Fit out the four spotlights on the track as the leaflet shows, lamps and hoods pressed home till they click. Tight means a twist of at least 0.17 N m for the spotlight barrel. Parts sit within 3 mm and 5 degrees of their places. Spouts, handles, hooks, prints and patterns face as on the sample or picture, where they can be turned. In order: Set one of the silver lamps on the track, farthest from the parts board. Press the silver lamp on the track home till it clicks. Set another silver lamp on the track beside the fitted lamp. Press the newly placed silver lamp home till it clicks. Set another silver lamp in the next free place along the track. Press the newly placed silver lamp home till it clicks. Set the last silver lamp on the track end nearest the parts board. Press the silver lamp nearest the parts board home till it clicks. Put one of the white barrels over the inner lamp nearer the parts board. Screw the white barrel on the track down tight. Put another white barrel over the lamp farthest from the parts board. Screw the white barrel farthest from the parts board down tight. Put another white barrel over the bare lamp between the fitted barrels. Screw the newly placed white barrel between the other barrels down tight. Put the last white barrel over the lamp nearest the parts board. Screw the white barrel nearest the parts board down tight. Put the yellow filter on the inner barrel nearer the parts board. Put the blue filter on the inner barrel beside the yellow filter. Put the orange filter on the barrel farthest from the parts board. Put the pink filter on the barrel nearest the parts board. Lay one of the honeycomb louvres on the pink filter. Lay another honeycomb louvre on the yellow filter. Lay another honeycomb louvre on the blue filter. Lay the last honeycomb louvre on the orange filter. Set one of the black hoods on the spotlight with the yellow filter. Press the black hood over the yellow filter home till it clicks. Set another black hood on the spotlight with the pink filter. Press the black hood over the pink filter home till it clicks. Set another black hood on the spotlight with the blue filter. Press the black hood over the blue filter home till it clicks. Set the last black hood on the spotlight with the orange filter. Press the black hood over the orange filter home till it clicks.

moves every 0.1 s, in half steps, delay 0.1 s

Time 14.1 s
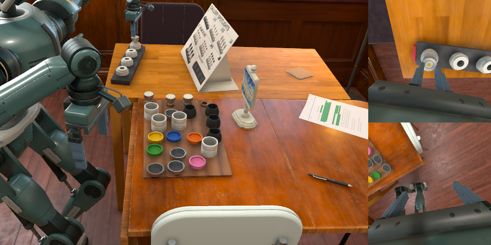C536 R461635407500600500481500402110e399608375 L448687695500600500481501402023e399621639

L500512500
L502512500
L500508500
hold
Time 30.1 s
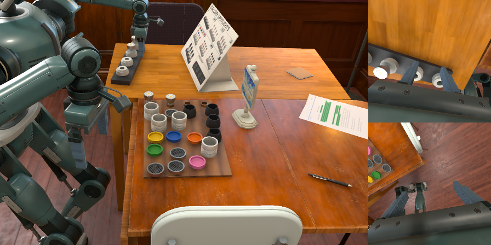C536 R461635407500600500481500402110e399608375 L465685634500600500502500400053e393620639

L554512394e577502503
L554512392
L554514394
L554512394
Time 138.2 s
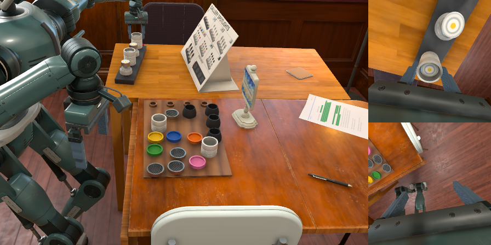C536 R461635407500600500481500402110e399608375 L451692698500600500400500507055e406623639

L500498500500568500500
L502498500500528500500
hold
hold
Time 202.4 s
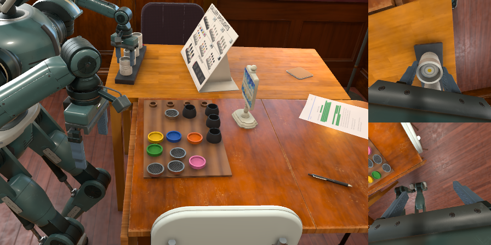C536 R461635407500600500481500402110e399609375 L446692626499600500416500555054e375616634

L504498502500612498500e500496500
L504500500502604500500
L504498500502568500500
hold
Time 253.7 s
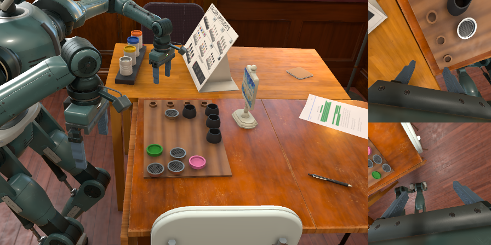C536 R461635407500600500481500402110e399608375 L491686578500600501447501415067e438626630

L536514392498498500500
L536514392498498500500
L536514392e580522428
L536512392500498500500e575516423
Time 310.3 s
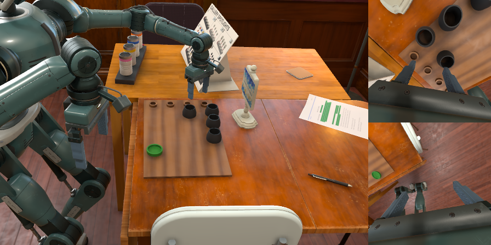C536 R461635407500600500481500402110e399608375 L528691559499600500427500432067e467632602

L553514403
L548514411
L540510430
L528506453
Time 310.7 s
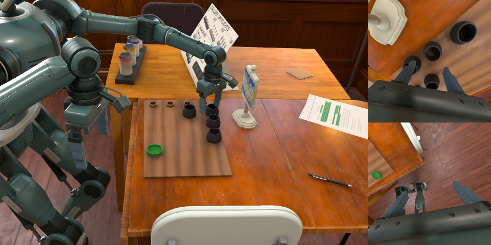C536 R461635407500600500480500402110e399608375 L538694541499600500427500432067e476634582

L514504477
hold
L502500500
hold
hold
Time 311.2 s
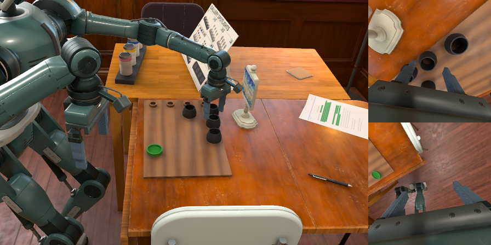C536 R461635407500600500481500402110e399608375 L540694538500600500427500432067e477634577

L502510504
L505522508
L503536508
L500542502
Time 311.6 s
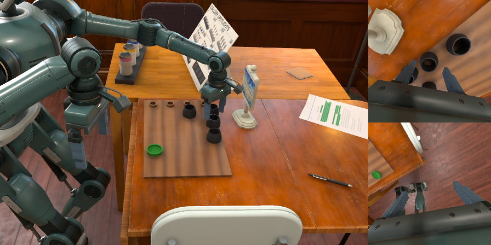C536 R461635407500600500481500402110e399608375 L541697539500600500427500432067e477636577

L500540500
L500530498
L500516500
hold
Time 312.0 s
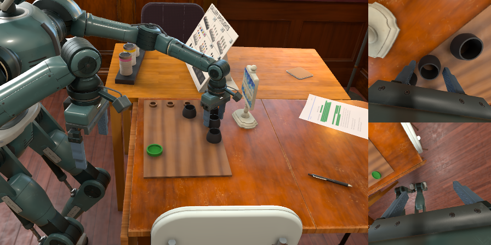C536 R461635407500600500480500402110e399608375 L541705539500600500427500432067e476639575

hold
L500500500500500500460
L500500500500500500460
L500500500500500500460
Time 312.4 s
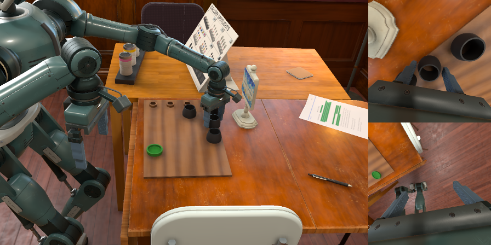C536 R461635407500600500480500402110e399608375 L541705539500600500427500432054e476639575

L500500500500500500460
L500496500500500500490
L500480500500500500490
L500460502500500500490
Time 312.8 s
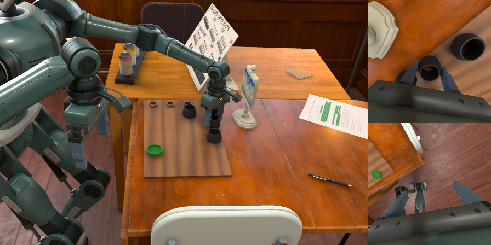C536 R461635407500600500480500402110e399608375 L541703539500600500427500432053e476638576

L497438506
L487426515e498462538
L468434539
L446454563
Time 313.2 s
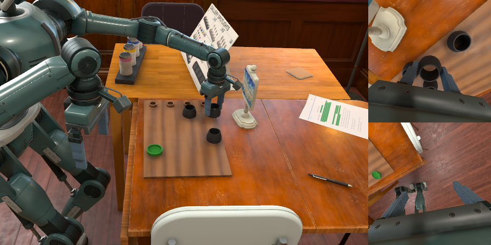C536 R461635407500600500481500402110e399608375 L538690543501600500427501432053e475632584

L434470583
L428480589
L424484590
L424484590
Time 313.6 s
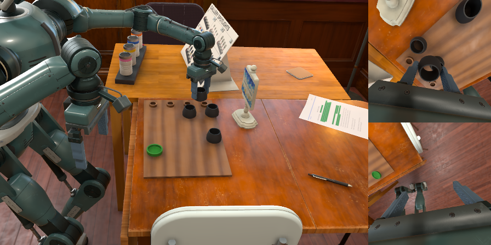C536 R461635407500600500481500402110e399608375 L523685560501600500427501432053e465630607

L424484590
L426484589
L426482589
L424482590
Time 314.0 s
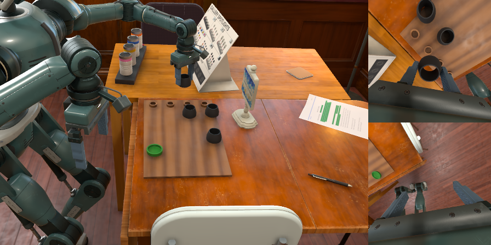C536 R461635407500600500480500402110e399608375 L508681579501600500427501432053e448627624

L426484589
L426484591
L426484589
L426482589
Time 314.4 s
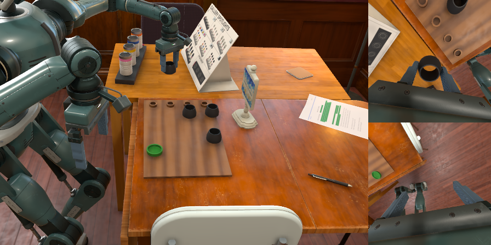C536 R461635407500600500480500402110e399608375 L492677598500600500427500432053e427622635

L426482589
L426482589e397476518
L426484589e398484510
L426484589
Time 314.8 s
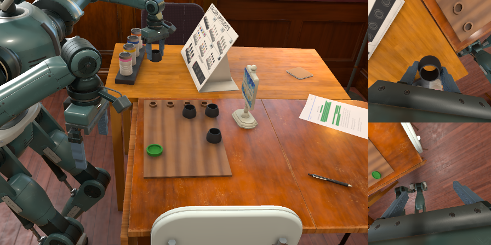C536 R461635407500600500480500402110e399608375 L476674616501600500427500432053e405617639

L426486591
L426490591
L428492587
L433494579e430492485
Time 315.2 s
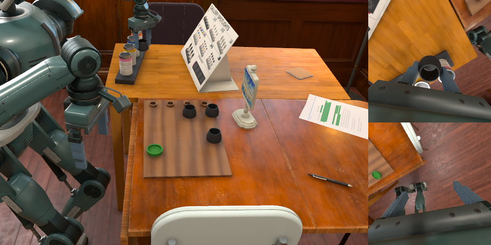C536 R461635407500600500481500402110e399608375 L461671635500600499427500432053e386613637

L448496563e455500488
L464498544
L484500522
L495500507
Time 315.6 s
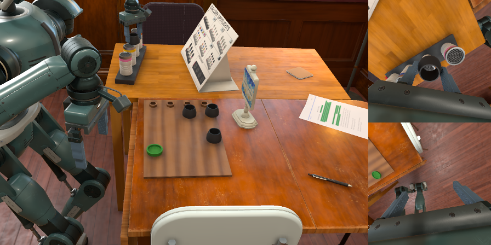C536 R461635407500600500481500402110e399608375 L453671644501600499427500432053e379612635

hold
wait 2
L491502509
L482504518502500502500
L476508524
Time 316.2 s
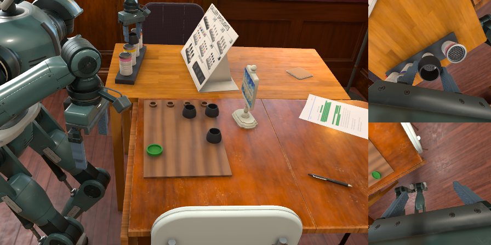C536 R461635407500600500481500402110e399608375 L451671646500600500427500432053e377612635

L478510524
L484512518
L491512509
L496514504
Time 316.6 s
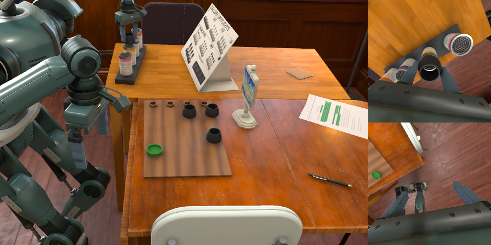C536 R461635407500600500480500402110e399608375 L447674650500600500427500432053e375612634

L500516502
L500516500
L500516500
L500510500
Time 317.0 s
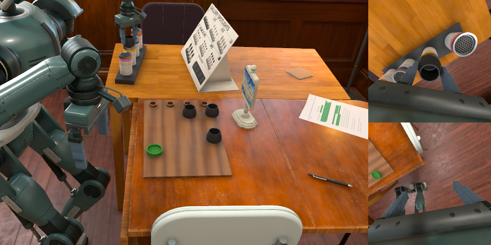C536 R461635407500600500481500402110e399608375 L447677650500600500427500432053e375612634

L500506500
hold
hold
hold
L500500500500500500511
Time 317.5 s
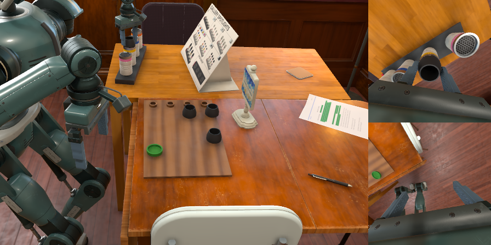C536 R461635407500600500480500402110e399608375 L448678650500600501427500432053e376612634

L500494500
L500474500
L500456500
L500460500
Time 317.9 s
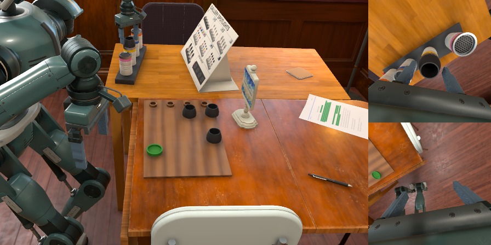C536 R461635407500600500481500402110e399608375 L447673650500600501427500432064e375611634

L502476500500500500464
L502490500
L500500500
L500504500
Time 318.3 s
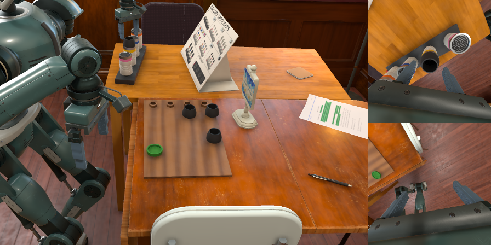C536 R461635407500600500481500402110e399608375 L448670650500600501427500432064e375611634

L500508500
L500512500
L500512500e504508502
L500508500
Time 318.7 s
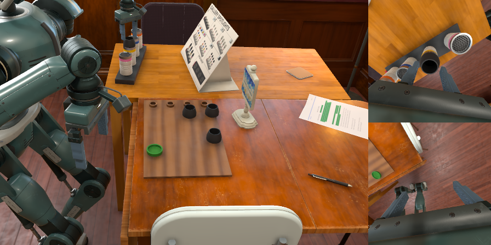C536 R461635407500600500480500402110e399608375 L448672650500600500427500432043e375611634

hold
hold
hold
hold
hold
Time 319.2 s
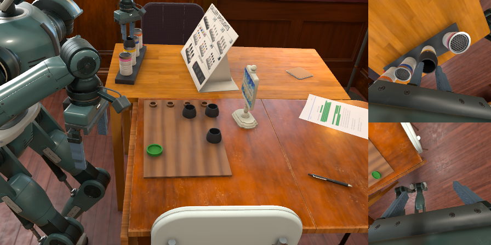C536 R460635407500600500481500402110e399608375 L447672649499600500427499432029e375612634

L509516505
L504526504
L502534504
L502542504
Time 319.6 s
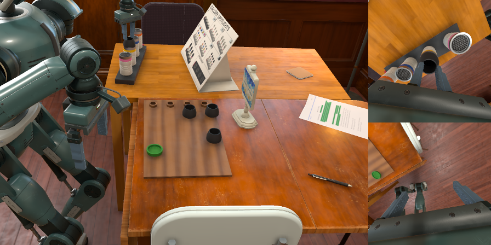C536 R460635407500600500481500402110e399608375 L447672650500600500427500432028e375612634

hold
L504540504
L504526504
L504512504
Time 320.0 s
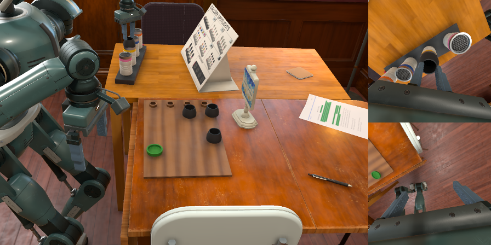C536 R460636407500600500481500402110e399608375 L447672650499600500427499432028e376612634

L502508502
hold
L502508502
hold
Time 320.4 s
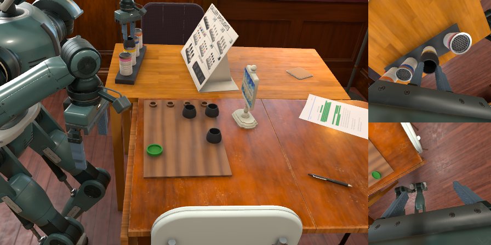C536 R460635407500600500480500402110e399608375 L447672650500600500427500432028e375611634

L502510502
L502520502
L502530502
L502540502
L502546502
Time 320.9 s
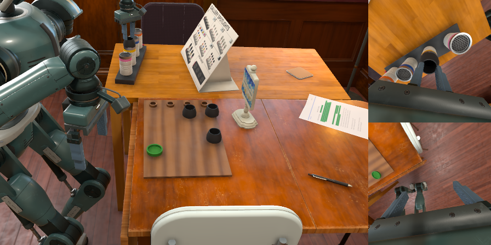C536 R460635407500600500481500402110e399608375 L447672650500600500427500432028e375611634

L502548502
L502546502
L502528502
L502512502e494508499
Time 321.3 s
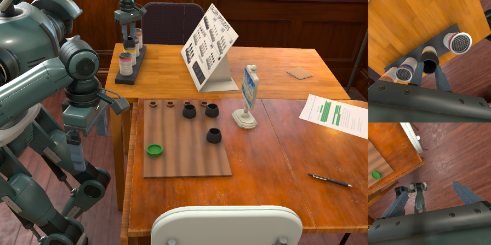C536 R460636407500600500480500402110e399608375 L447672650499600500427499432028e376611634

L502508502
hold
hold
hold
L504488500
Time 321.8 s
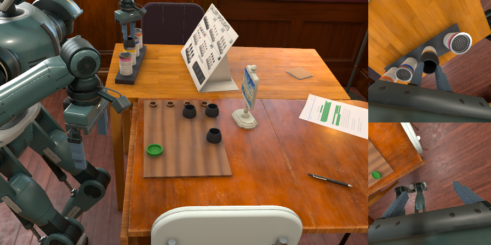C536 R460635407500600500480500402110e399608375 L447672650499600500427500432028e375612634

L511472491500498500539
L528468461
L547480429
L562494410
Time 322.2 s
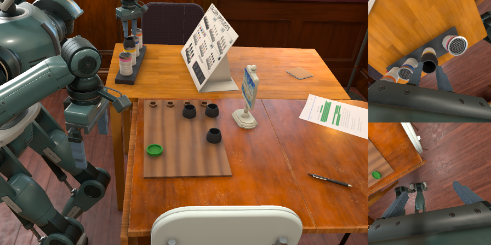C536 R460635407500600500480500402110e399608375 L451667645499600500427500432041e379611635

L567508403
L567516403
L567520403
L565522403498500498500
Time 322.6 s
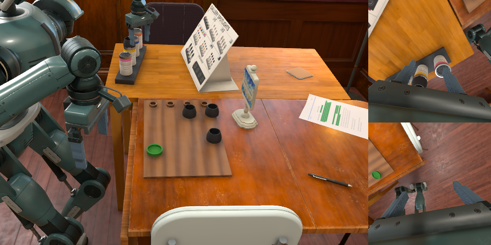C536 R461635407500600500481500402110e399608375 L465668625499600501427500432067e395613639

L567524401
L567524403
L567524403
L567524405
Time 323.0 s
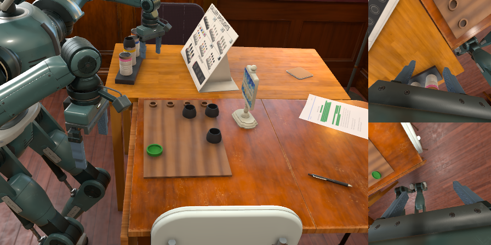C536 R461635407500600500481500402110e399608375 L479673605499600500427500432067e416618638

L565524405
L565524403
L565524403e602526454
L565524405e599522444
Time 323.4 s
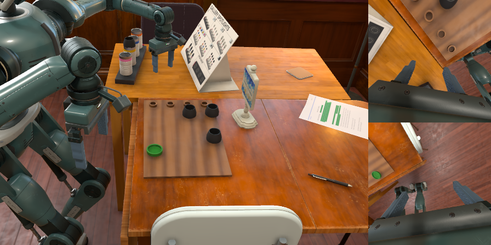C536 R461635407500600500480500402110e399608375 L493678585499600500427500432067e438625630

L565522403e594522437
L565524403e590522429
L565524405e581524424
L565524405e575522419
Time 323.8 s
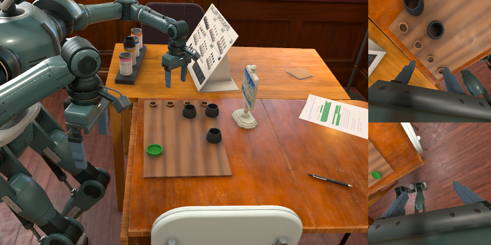C536 R461635407500600500480500402110e399608375 L507683565499600501427500431067e457630616

L565524405e570518411
L567524405
L565524403
L565524405
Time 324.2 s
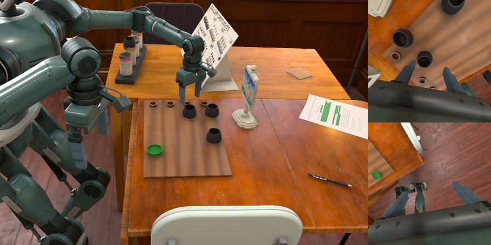C536 R461635407500600500480500402110e399608375 L521688545499600501427500431067e471634595

L565522405
L565522407
L560520416
L548518435
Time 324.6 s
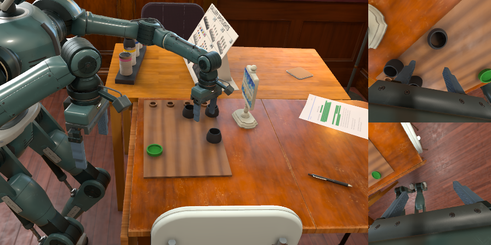C536 R461635407500600500480500402110e399608375 L534693525499600500427500431067e478635570

L532512457500502498500
L518506480
hold
L502500500
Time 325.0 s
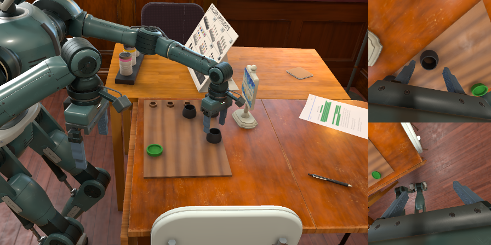C536 R461635407500600500481500402110e399608375 L540695517499600500427500432067e478635558

hold
L500502500
L500510500
L502522500
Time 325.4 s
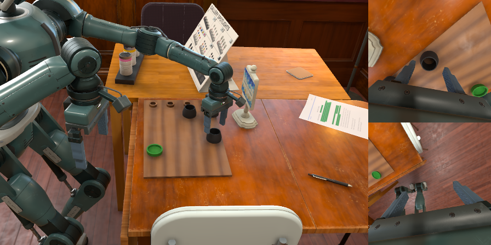C536 R461635407500600500481500402110e399608375 L540695517500600500427500432067e478635559

L502534500500500498500
L502542500
L500538502
L500526500
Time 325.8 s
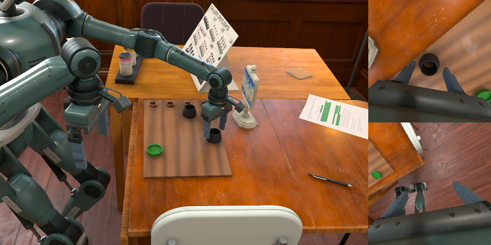C536 R461635407500600500480500402110e399608375 L540702517501600500427501432067e477638557

L500514500
hold
hold
hold
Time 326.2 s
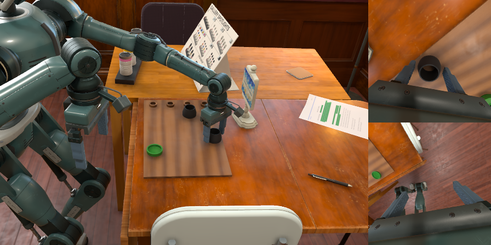C536 R461635407500600500480500402110e399608375 L540705517501600500427501432067e477639556

L500500500500500500460
L500500500500500500460
L500500500500500500460
L500500500500500500460
L500500500500500500490
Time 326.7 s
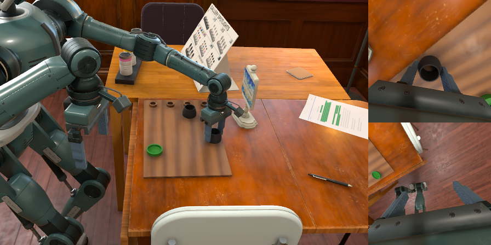C536 R461635407500600500481500402110e399608375 L540705517501600500427501432053e477639556

L500500500500500500490
L500490500500500502490
L500472500
L497450506e506474526
